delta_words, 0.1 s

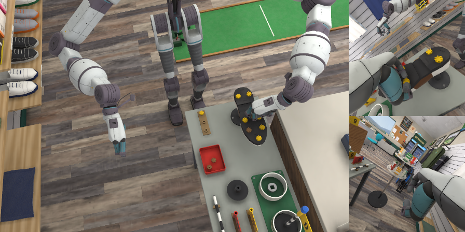R -324 1264 532, 2 93 -37, 16 -37 -92, 13, tips 24 35 134, 26 82 136, 9 54 93. L 270 1320 696, -4 100 -2, 99 4 15, 8, tips 25 -37 133, 26 -75 136, 9 -56 78. Base. Camera 2255, -7 88 48, 100 8 0

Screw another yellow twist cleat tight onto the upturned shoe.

R right 0 tipaway 0 open 1t500500500i500499500m500500500 L left 2 down 2 away 1 tipaway 1 cw 24 close 8t500490496i502509495m500500500 B500500500
